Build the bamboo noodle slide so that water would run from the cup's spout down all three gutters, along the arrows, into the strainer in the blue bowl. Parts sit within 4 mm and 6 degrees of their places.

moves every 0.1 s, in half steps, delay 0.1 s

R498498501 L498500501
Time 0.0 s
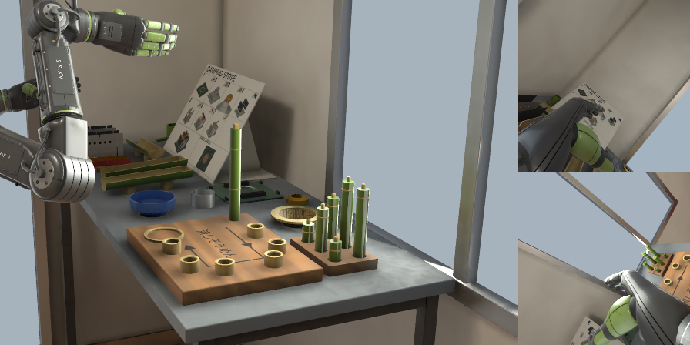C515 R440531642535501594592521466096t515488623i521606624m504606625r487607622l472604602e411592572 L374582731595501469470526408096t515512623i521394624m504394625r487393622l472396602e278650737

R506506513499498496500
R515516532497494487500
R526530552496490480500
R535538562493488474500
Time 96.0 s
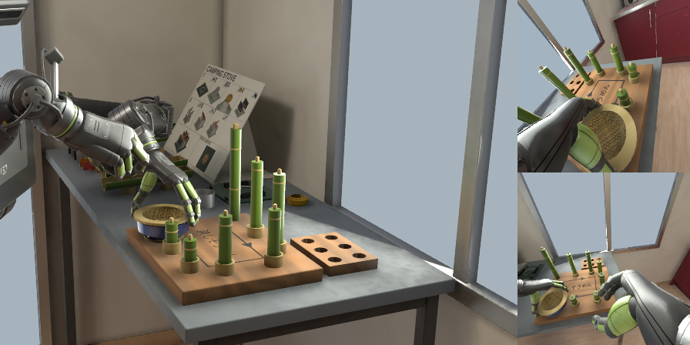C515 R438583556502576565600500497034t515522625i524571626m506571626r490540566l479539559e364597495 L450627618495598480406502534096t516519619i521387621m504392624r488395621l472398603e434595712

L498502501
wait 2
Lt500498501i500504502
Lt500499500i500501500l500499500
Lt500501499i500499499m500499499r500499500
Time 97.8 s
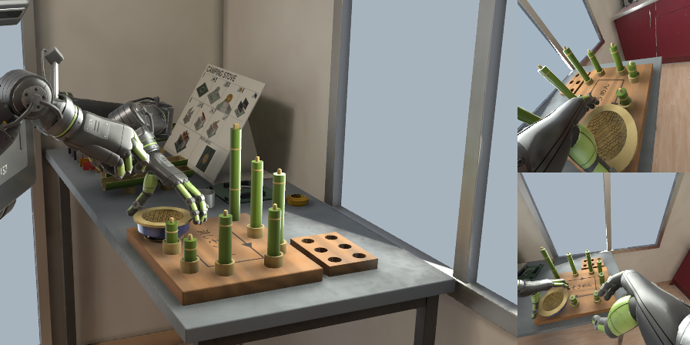C515 R438583556502576565600500497034t515522625i524571626m506571626r490540566l479539559e364597495 L450627618495598480406502534096t515529613i522377613m504377615r488376611l471381590e434596712

L495440525498498501500e497462521
L491436539
L494456529
L496484511
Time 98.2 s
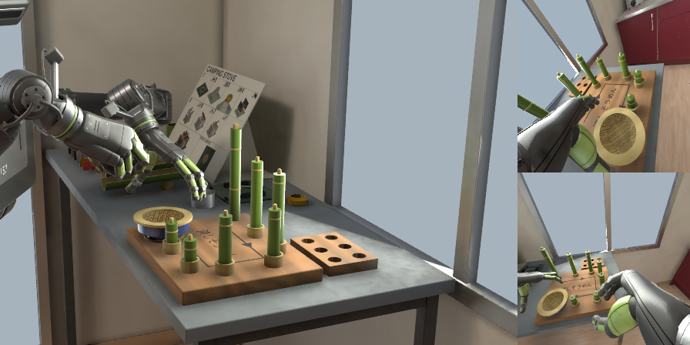C515 R438583556502576565600500497034t515522625i524571626m506571626r490540566l479539559e364597495 L449615624495598479406502533096t515529613i522377613m504377615r488376611l471381590e433589716

hold
hold
hold
hold
L500498503
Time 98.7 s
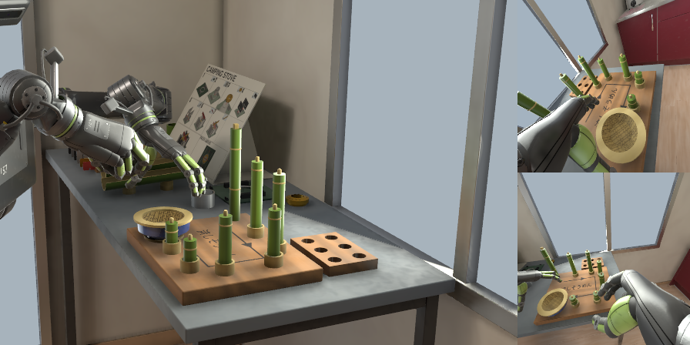C515 R438583556502576565600500497034t515522625i524571626m506571626r490540566l479539559e364597495 L449615624495598479406502534096t515529613i522377613m504377615r488376611l471381590e433588717

hold
hold
L493474538497494500500t500498502i499506505m500506505r500507505l501504504
L486448576496490501500t500492505i499512508m500512508r500513509l501510509
L482442592494488502500t500491506i500513508m500512508r500513508l501511509
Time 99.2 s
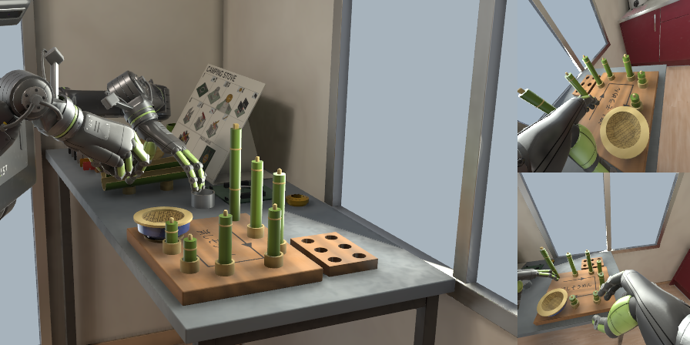C515 R438583555502576565600500497034t515522625i524571626m506571626r490540566l479539559e364597495 L448611629495597478405502531096t515527614i521380616m504380617r488380614l472383592e432587720

L480448594494488502500t500492505i500514507m500513506r500514506l500511508
L482448592496490501500t500494503i500511505m500512503r500513503l500510507
L482448592496490501500t500495503i500510504m500512502r500511501l500510506
L480450594494488502500t500493504i500508502m500511501r500513500
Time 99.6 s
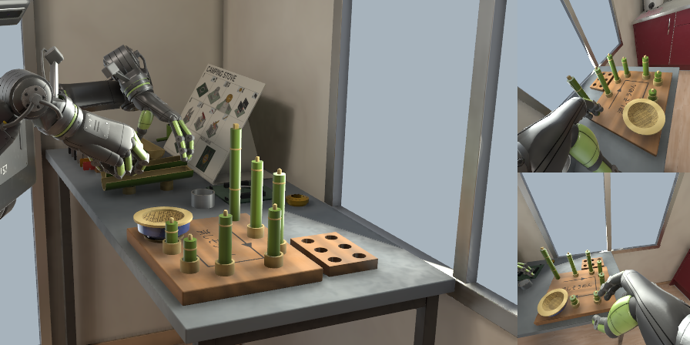C515 R438583556502576565600500497034t515522625i524571626m506571626r490540566l479539559e364597495 L444599649497596474403503522096t515517620i521396624m504397625r488398622l472397603e419583737

L480450594494488502500t500489504i500513501m500513501r500512500l500505503e410482564
L482450592497490503500t500487503i500511500m500512500r500511500l501509504e408482559
L483450591496490501500t500486501i500509499m500505499r500506500l500509503
L483450591494488502500t500489500i500502499m500504499l500505502
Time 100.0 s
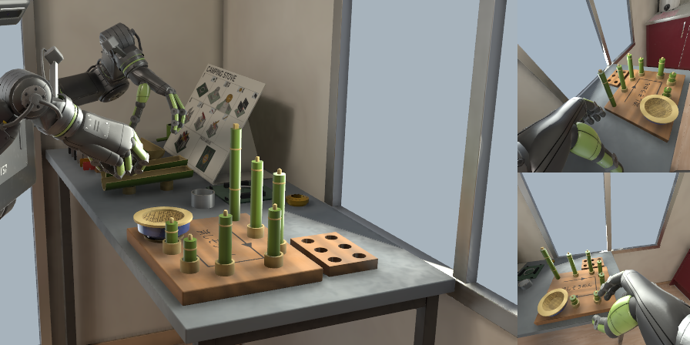C515 R438583556502576565600500497034t515522625i524571626m506571626r490540566l479539559e364597495 L440588670498595470401502514080t515506624i521411626m504412626r488412621l472407608e399579752

L483450591494488502500i500503500m500502500l500503501
L485450592496490501500t500494499
L483450594496490501500t500499500i500504500m500502500
L483456594496488501500t500496500i500501500m499500500
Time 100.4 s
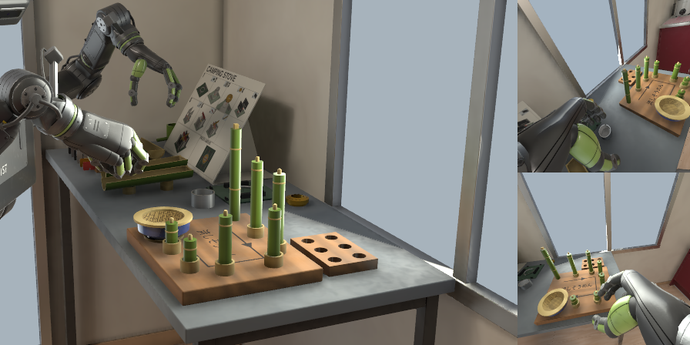C515 R437583556502576565600500497034t515522625i524571626m506571626r490540566l479539559e364597495 L436577690500594465400502505066t515495624i521414626m504414625r488413621l472411609e380578759

L482464595496488501500t500494500i500502500m500502500
L482478598496488501500t500498500i500499500m500499500
L481496601494488500500
L483518599494488500500m500499500e407510496
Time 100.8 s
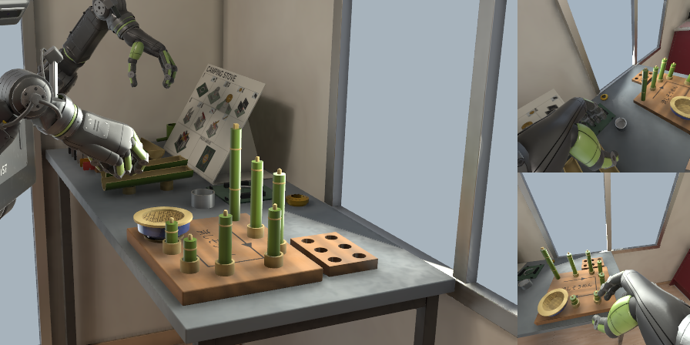C515 R437583556502576565600500497034t515522625i524571626m506571626r490540566l479539559e364597495 L432571711503592462400502496061t515491625i521415625m504415625r488413621l472412609e363579761

L483534597496488501500i500499500e413516491
L482544592496490501500e420514487
L483548591494490500500e426512485
L484550588494488500500e440514480
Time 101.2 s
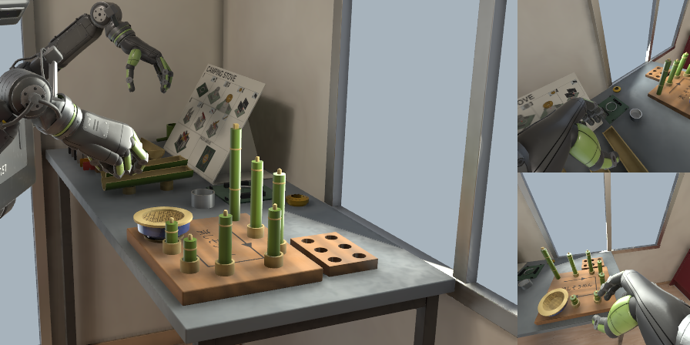C515 R437583556502576565600500497034t515522625i524571626m506571626r490540566l479539559e364597495 L428579733506591458401501488063t515492625i521414625m504414625r488413621l472412609e343582759

L485552590496488501500e454516484
L485550590497488500500e464514486
L485550590496488498500e471514488
L484550588494488500500
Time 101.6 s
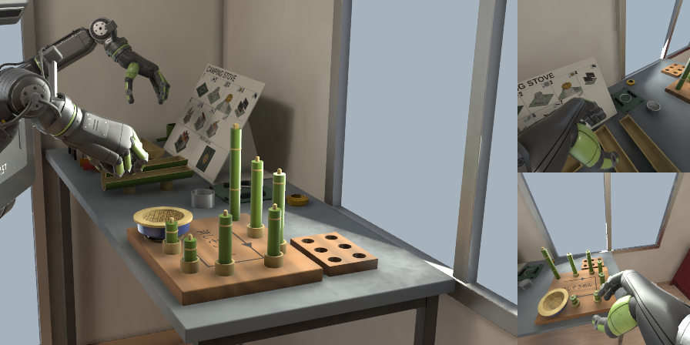C515 R437583556502576565600500497034t515522625i524571626m506571626r490540566l479539559e363597495 L424590753511589455402501479063t515492625i521414625m504414625r488413621l472412609e332585755

L485550587496488501500
L485550587497488500500
L485550590496488498500
L485550590496490498500
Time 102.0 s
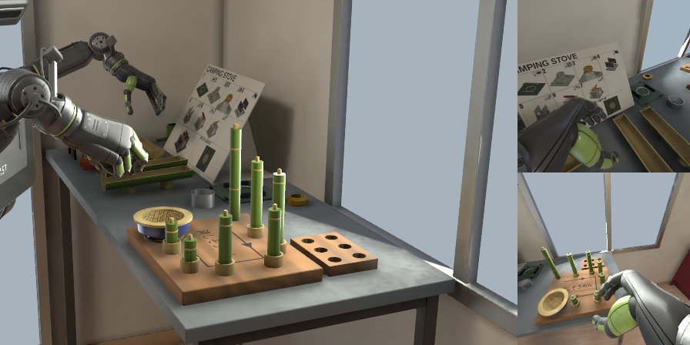C515 R437583556502576565600500497034t515522625i524571626m506571626r490540566l479539559e364597495 L420602773516587453405501470063t515492625i521414625m504414625r488413621l472412609e329587754

L485550587497490500500
L487546580497490500500
L486540573497490500500
L489532560499492498500
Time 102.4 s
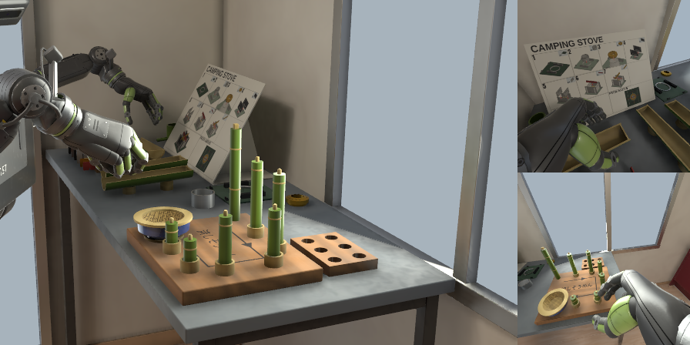C515 R437583556502576565600500497034t515522625i524571626m506571626r490540566l479539559e364597495 L416613791520585451407500463063t515492625i521414625m504414625r488413621l472412609e333589755

L491526548499492498500
L495518534
L498510523500496500500
L501504510
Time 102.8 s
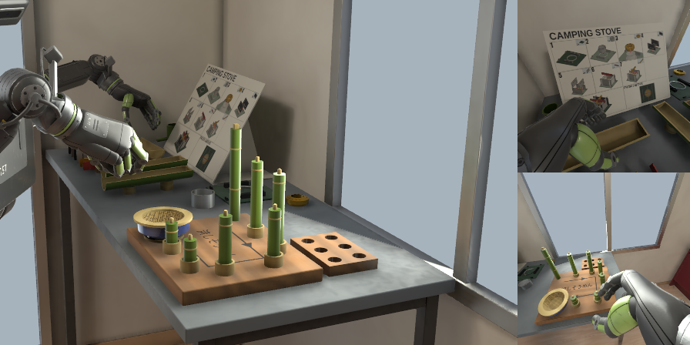C515 R437583556502576565600500497034t515522625i524571626m506571626r490540566l479539559e364597495 L414618801523584450409501459063t515492625i521414625m504414625r488413621l472412609e338590757

L501500502
L502498499
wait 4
L503498495
hold
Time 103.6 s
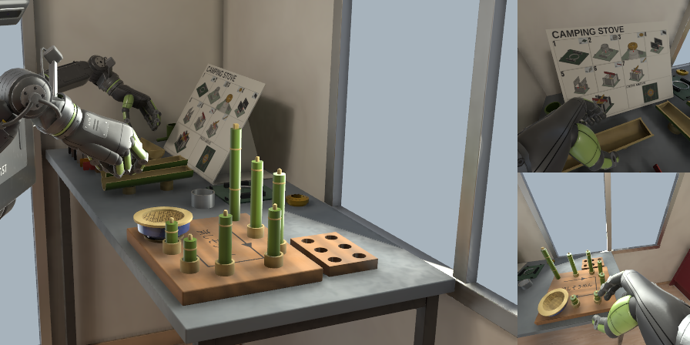C515 R437583556502576565600500497034t515522625i524571626m506571626r490540566l479539559e364597495 L414619802524584451409501458063t515492625i521414625m504414625r488413621l472412609e339590757

hold
hold
L507518499t500504500i500496500m500496500r500497500l500497499
L511540501500500503500
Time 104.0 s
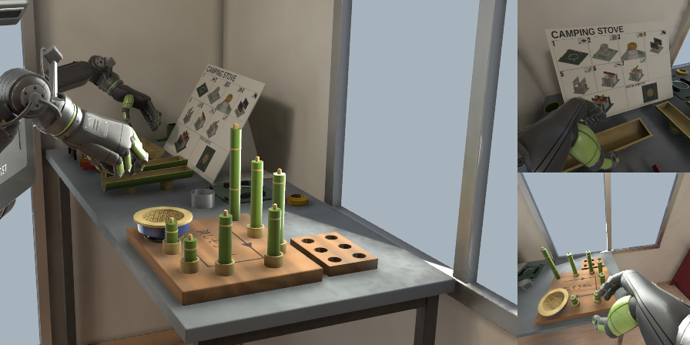C515 R437583556502576565600500497034t515522625i524571626m506571626r490540566l479539559e364597495 L415619802524584451409501458063t515492625i521414625m504414625r488413621l472412609e338590757

L508550501l500497499
L504548499
L502538499
L502526499
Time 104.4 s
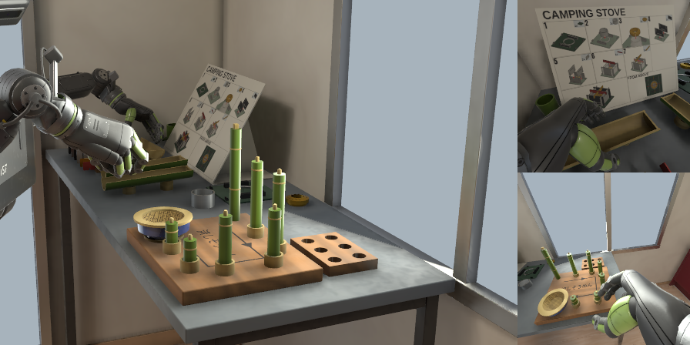C515 R437583556502576565600500497034t515522625i524571626m506571626r490540566l479539559e364597495 L416630802522584450409499458071t515496625i521411625m504410625r488410621l472408608e340592757

L502512499
hold
hold
hold
Lt500489500i500511500m500512500r500512500l500514501
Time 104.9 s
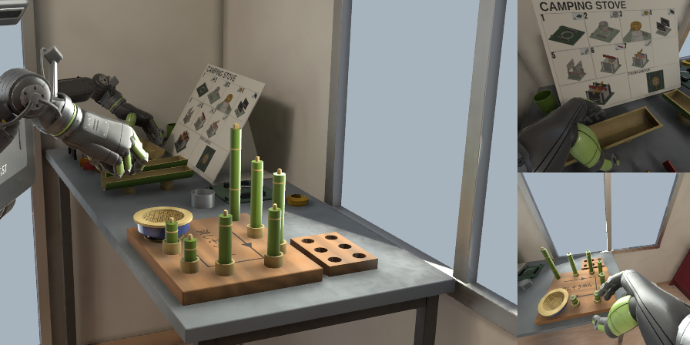C515 R437583556502576565600500497034t515522625i524571626m506571626r490540566l479539559e364597495 L416633802523584451409500458071t515496625i521411625m504410625r488410621l472408608e340593757

hold
Lt500489500i500511500m500512500r500512500l500512500
Lt500490500m500505500r500505500l500503500
Lt500497500i500505500m500505500r500505500l500503500
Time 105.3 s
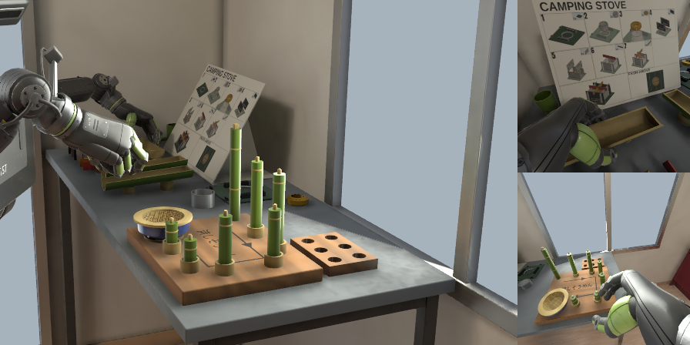C515 R437583556502576565600500497034t515522625i524571626m506571626r490540566l479539559e364597495 L416633802523584451409500458048t515485625i521422626m504423625r488423621l472423609e340593757

Lt500501500i500502500m500501500r500504500
Lt500497499i500504499
Lt501490498i500505499m500501499l500501500
Lt501488498m500502499r499500500
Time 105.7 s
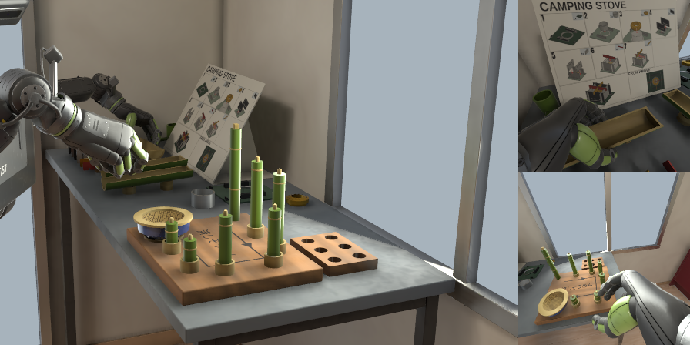C515 R437583556502576565600500497034t515522625i524571626m506571626r490540566l479539559e364597495 L416633802523584451409499458047t515486625i521423625m504424625r488427622l472425609e340593757

Lt501487498i500507499m500504499r500501500l500503500
hold
Lt500489499i500508499
Ll501500500
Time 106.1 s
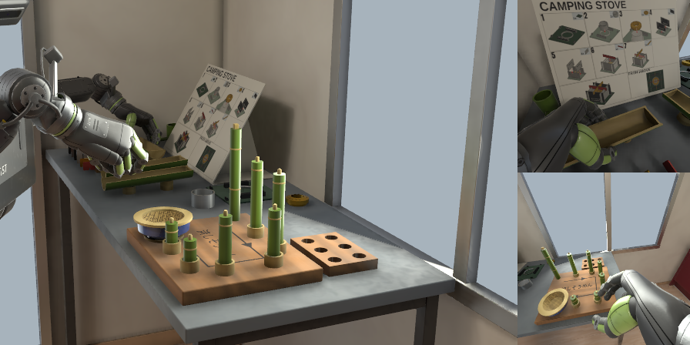C515 R437583556502576565600500497034t515522625i524571626m506571626r490540566l479539559e364597495 L416633802523584451409499458045t516484624i521423625m504425625r488427622l472427609e340593757

L502488496m500503500
L505470490
L510456475
L519448452l499499500
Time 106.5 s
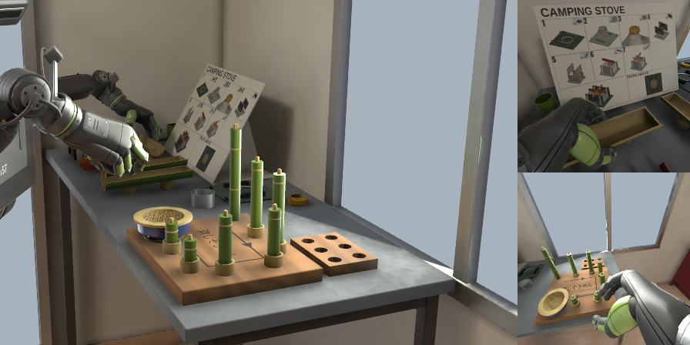C515 R437583556502576565600500497034t515522625i524571626m506571626r490540566l479539559e364597495 L416629801523584451409500458045t515484624i521424625m504425625r488427622l473426609e339593757

L528446431e468500488
L533448416e468498488
L536454408
L537458402
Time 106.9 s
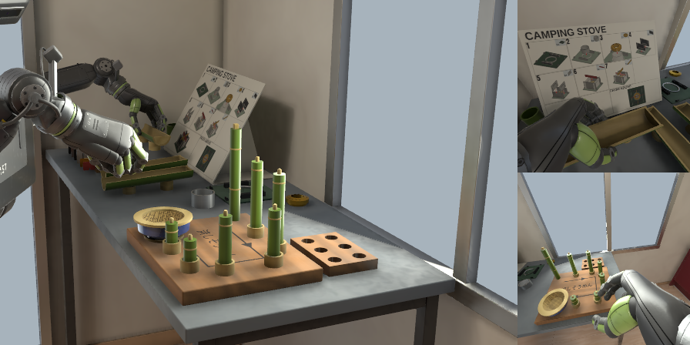C515 R437583556502576565600500497034t515522625i524571626m506571626r490540566l479539559e363597495 L422618786523584451409500458045t515484624i521424625m504425625r488427622l472425609e332591755

L537456405
L538456404
L537458405
L535458406
